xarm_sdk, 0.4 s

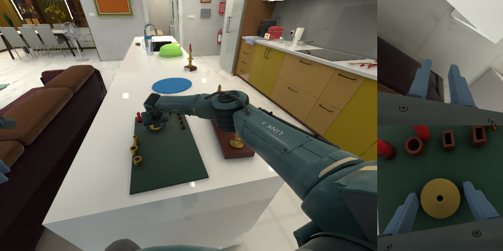R 711 -99 28, 50 -2 -87, -5 -100 0, 67. L 530 361 121, 0 1 -100, -97 -25 0, 27. Base. Head -22 38. Camera 109 -32 485, 73 -29 -62, -37 -93 0
right.set_servo_cartesian([710.5, -99.3, 27.8, -179.7, -29.9, -2.8])
right.set_gripper_position(520)
left.set_servo_cartesian([529.8, 361.3, 121.3, 180.0, 0.6, -75.5])
left.set_gripper_position(206)
base.move(0.0, 0.0, 0.0)
head.move(-21.9, 38.1)

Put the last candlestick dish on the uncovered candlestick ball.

right.set_servo_cartesian([710.1, -100.0, 26.6, -179.7, -29.9, -2.9])
right.set_gripper_position(211)
left.set_servo_cartesian([529.8, 361.4, 121.3, 180.1, 0.5, -75.5])
base.move(0.0, -0.2, 0.0)
